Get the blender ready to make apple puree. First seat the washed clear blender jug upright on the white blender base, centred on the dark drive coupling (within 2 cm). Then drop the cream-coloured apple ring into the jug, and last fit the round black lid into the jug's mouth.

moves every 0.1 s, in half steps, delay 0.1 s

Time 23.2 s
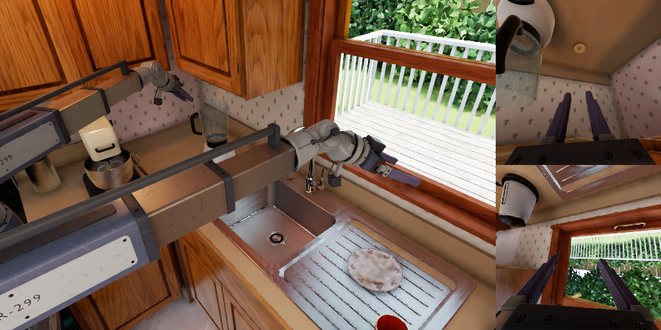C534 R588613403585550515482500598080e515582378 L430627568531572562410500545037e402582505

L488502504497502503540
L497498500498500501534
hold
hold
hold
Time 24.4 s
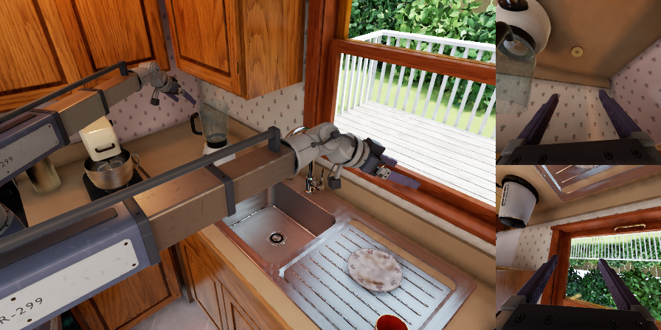C534 R588616403585550515482500598080e515584378 L428630569531573561411500545080e401584507

R502550499e503548500 L500550497e501548502
R502558499e504550502 L502558499e504550505
R499560498e504550502 L500558500e503550507
R499558498e503550500 L499556498e503550503
R499552498e501548502 L499552498e500548500
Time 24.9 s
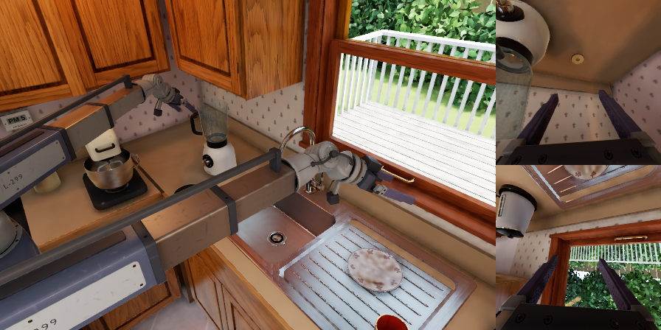C534 R588629403584551515482500598080e515598378 L428644569531574560411500545080e401598507

R500550497e501548502 L499550498e500548500
R500554497e501548502 L499554498e501548502
R499554498e501550502 L499554498e501550502
R500554500e501548502 L500552497e501548502
R500552500e501548502 L502552499e500548500
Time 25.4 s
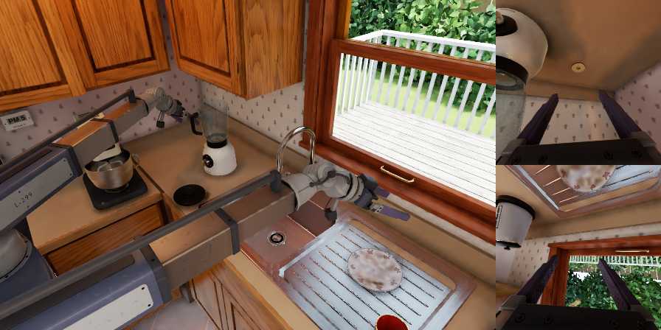C534 R588642403584551515482500598080e515611378 L428656569530574560411500545080e401611507

R500552497e501548502 L502552499e500548500
R499552498e500548500 L500552500e500548500
R499550498e500548500 L499550498e500548500
R499552498e501548502 L499552498e500548500
R500550497e501548502 L499550498e500548500
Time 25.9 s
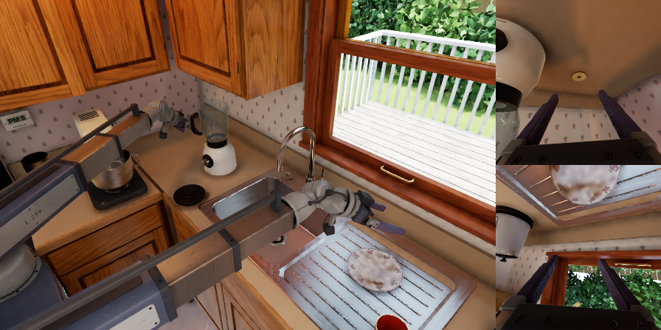C534 R588654403585551515482500598080e515623378 L428669569531574560411500545080e401623507

R500552497e501548502 L499552498e500548500
R500554500e501548502 L499554498e500548500
R499554498e501548502 L500554497e501548502
R499552498e501548502 L500552497e502548499
R500550497e500548500 L500550497e502548499
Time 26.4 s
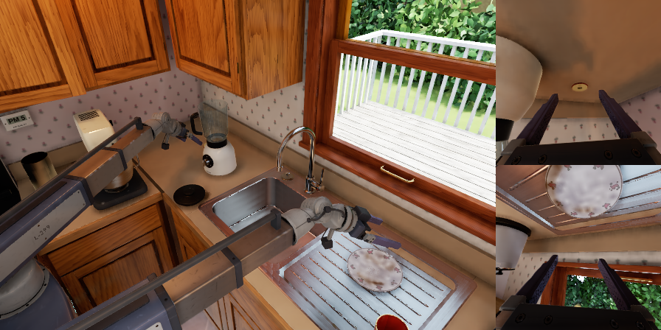C534 R588667403584551515482500598080e515636378 L428681569531574560411500545080e401636507

R502548499e500548500 L500546500e499548498
R500540500e497548500 L500540500e498548494
R499530498e496538501 L499530498e498538494
R499518498e497522500 L499516498e499522496
Re500508500 L499504498e500508500
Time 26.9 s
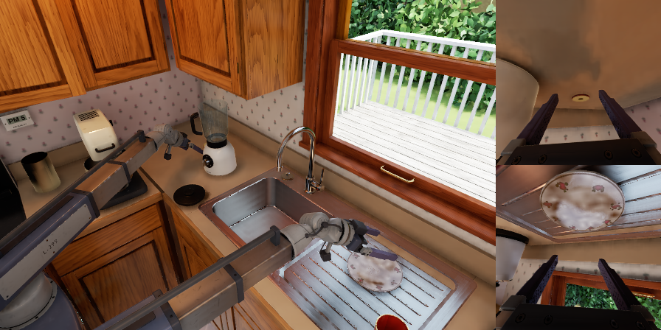C534 R588677403585550515482500598080e515646378 L428691569531573561411500545080e401646507

hold
hold
hold
L503498507
L511500520
L520502538498500501500
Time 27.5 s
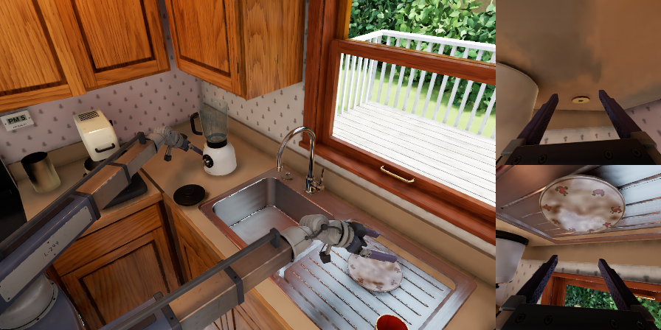C534 R588677403585550515482500598080e515646378 L428692570531573561411500545080e402646509

L528504554497500503500
L536506574495500504500
L541508585494500502500
L545510590493500503500
L541512583491500505500
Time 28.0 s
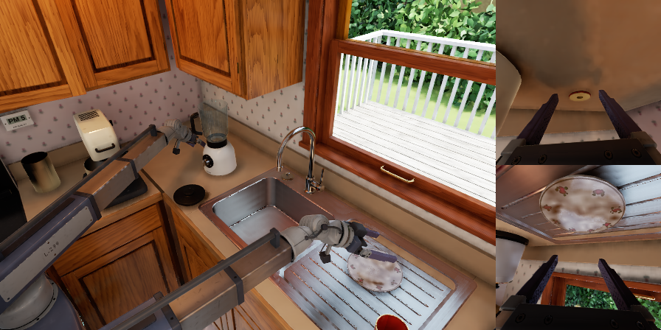C534 R588677403585550515482500598080e515646378 L435694584530576558411500545080e409646524

L531518560488500507500
L515522534483500508500
L504518512485500507500
L501510504489500506500
L500504500
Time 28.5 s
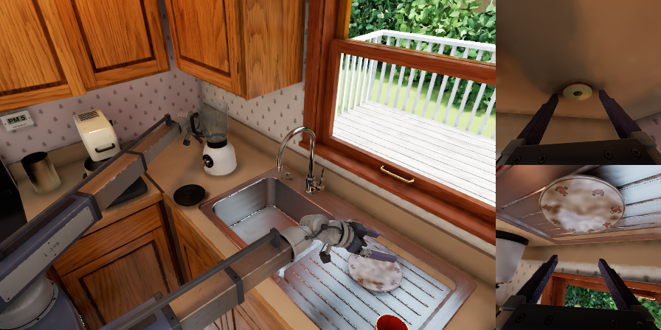C534 R588677403585550515482500598080e515646378 L442699597525584548411500545080e418646543

hold
hold
L500496497500500500497
hold
hold
hold
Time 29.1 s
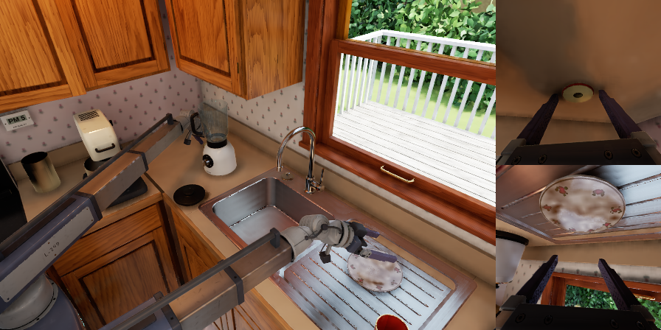C534 R588677403585550515482500598080e515646378 L442699597524585547411500545077e419646544

L499496498500500500497
hold
L499496498500500500497
hold
L499496498500500500497
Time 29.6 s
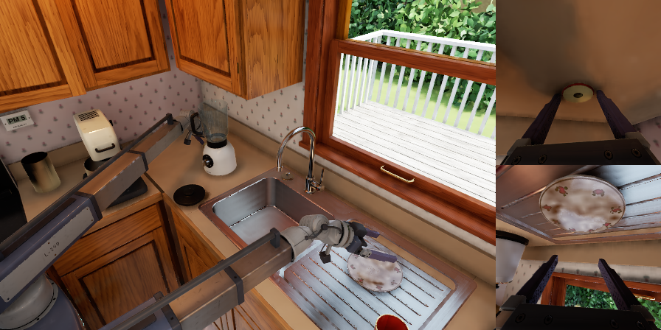C534 R588677403585550515482500598080e515646378 L442699597524585547411500545071e419646544

hold
L500496500500500500497
hold
L499496498500500500497
hold
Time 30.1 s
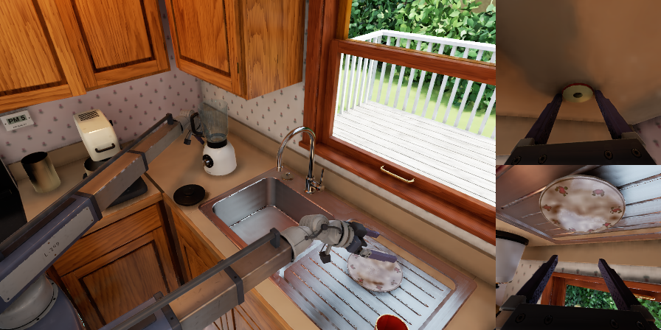C534 R588677403585550515482500598080e515646378 L442699597524585547411500545062e419646544

L499496498500500500497
hold
L502496499500500500497
hold
hold
